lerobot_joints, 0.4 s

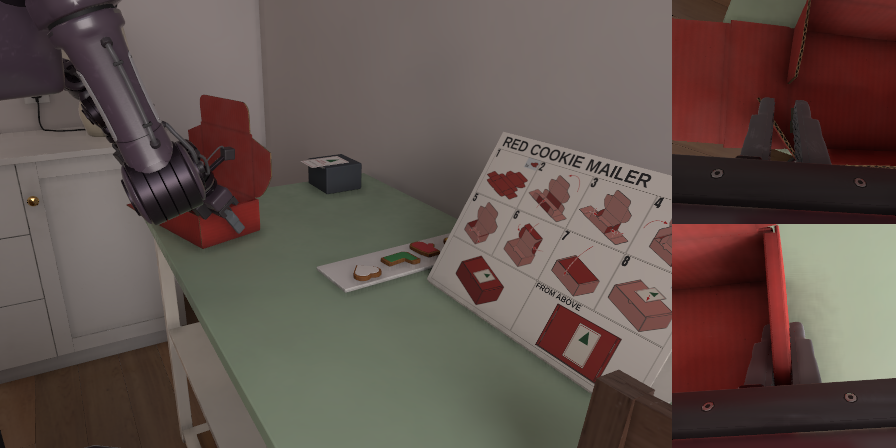R joints 12 16 -62 89 36 -65 37, 480 -39 28, 56 -8 -82, -15 -99 0, 9. L joints 50 64 -86 113 -31 -35 106, 466 205 92, 47 -16 -87, -16 -98 9, 15. Torso joints 790. Base. Camera -273 -909 475, 73 57 -37, 62 -79 0
{"right_j1.pos": 12.4, "right_j2.pos": 15.7, "right_j3.pos": -61.9, "right_j4.pos": 89.2, "right_j5.pos": 36.2, "right_j6.pos": -65.0, "right_j7.pos": 36.9, "right_grip.pos": 8, "left_j1.pos": 49.8, "left_j2.pos": 64.2, "left_j3.pos": -86.0, "left_j4.pos": 112.6, "left_j5.pos": -30.6, "left_j6.pos": -35.1, "left_j7.pos": 105.7, "left_grip.pos": 14, "t1.pos": 790.2, "forward.pos": 0.0, "left.pos": 0.0, "turn_left.pos": 0.0}

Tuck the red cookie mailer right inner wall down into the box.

{"right_j1.pos": 12.5, "right_j2.pos": 15.7, "right_j3.pos": -62.8, "right_j4.pos": 88.3, "right_j5.pos": 37.1, "right_j6.pos": -63.5, "right_j7.pos": 37.5, "right_grip.pos": 0, "left_j1.pos": 52.8, "left_j2.pos": 70.8, "left_j3.pos": -81.4, "left_j4.pos": 107.1, "left_j5.pos": -47.4, "left_j6.pos": -5.7, "left_j7.pos": 110.4, "left_grip.pos": 0, "t1.pos": 789.8, "forward.pos": -0.1, "left.pos": 0.1, "turn_left.pos": 0.0}
